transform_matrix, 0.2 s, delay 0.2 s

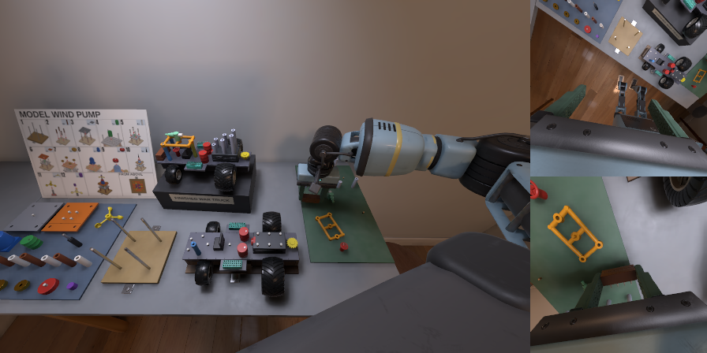R 500 -300 57, 1 0 -100, 45 89 0, 55. L 367 225 464, 0 0 -100, 0 -100 0, 110. Base. Head -20 45. Camera 189 -28 535, 67 -24 -71, -34 -94 0
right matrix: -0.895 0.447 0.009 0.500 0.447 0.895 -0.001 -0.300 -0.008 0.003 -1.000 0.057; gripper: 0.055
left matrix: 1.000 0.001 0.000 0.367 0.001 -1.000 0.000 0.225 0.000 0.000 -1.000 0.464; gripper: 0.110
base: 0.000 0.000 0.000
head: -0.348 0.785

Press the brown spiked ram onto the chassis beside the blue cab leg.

right matrix: -0.990 0.142 0.003 0.493 0.142 0.990 0.002 -0.240 -0.003 0.002 -1.000 0.117; gripper: 0.045
